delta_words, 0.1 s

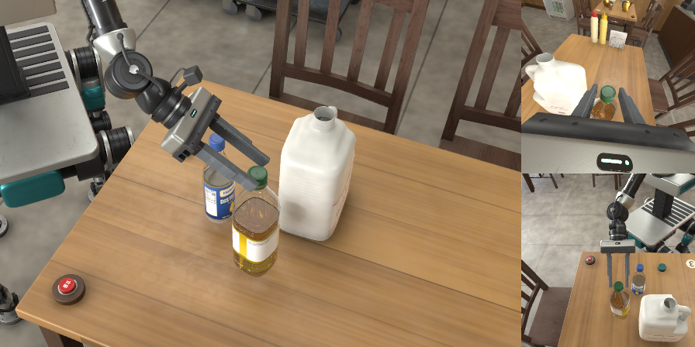R 9 926 795, 78 56 -27, -32 -1 -95, 50. Camera 1205, 1 76 65, 100 -2 0

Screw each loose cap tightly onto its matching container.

R near 1 ccw 12
